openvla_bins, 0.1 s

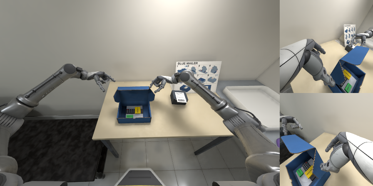R 99 -32 684, -65 72 23, -47 -62 63, 27, tips 14 21 134, 17 81 136, 7 47 80, -11 43 71. L -218 -58 657, 67 70 26, -41 64 -65, 66, tips 9 5 134, 16 -107 135, 6 -47 80, -10 -43 72. Base. Head 0 45. Camera 665, 0 -70 -71

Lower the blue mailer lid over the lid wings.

128 128 128 128 128 128 66 128 128 128 128 128 128 128 128 128 128 128 128 130 129 128 127 128 128 131 128 126 128 128 131 128 128 128 128 128 128 128 128 128 128 128 128
